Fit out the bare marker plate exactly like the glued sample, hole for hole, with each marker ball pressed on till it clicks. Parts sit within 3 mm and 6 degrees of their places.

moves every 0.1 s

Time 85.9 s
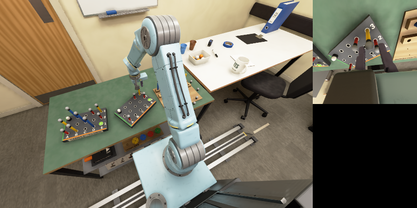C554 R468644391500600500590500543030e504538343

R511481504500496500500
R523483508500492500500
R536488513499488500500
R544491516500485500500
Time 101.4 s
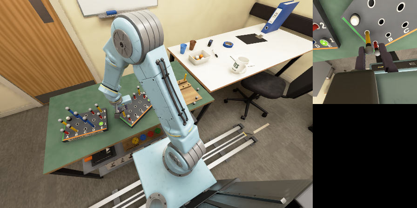C554 R447648345500600500590500543030e490531323

hold
hold
R499498499
R498495499
R498488499
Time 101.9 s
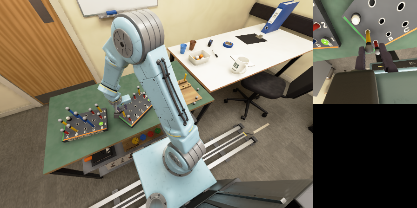C554 R447647345500600500590500543030e491530322

R501482500
R512482503
R524487507
R535493512
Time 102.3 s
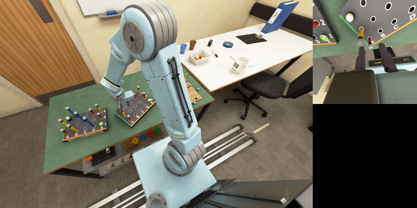C554 R454640347500600500590500543030e497526319

R544497515
R549501516
R549502515
R549503516
